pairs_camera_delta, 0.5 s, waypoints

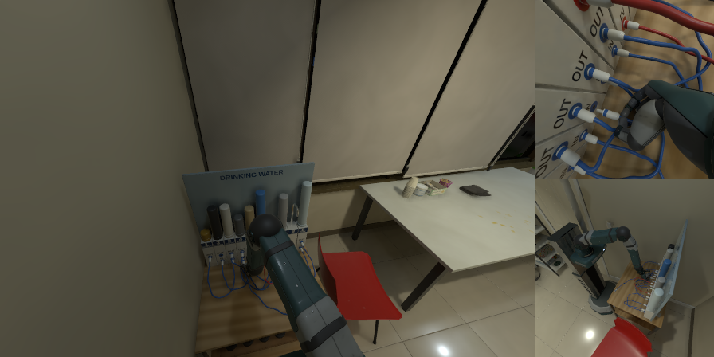R -133 488 981, -74 25 62, 64 56 53, 0, tips 18 35 106, 20 50 108, 6 45 63. Camera 1775, 0 -84 -54

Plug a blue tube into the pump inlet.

position x=-6 y=+2 z=+2 rotation rx=-0.5 ry=+0.2 rz=+0.0 thumb thumb_x=+1 thumb_y=+14 thumb_z=-8 index index_x=+3 index_y=-14 index_z=-10 middle middle_x=+0 middle_y=+0 middle_z=+0
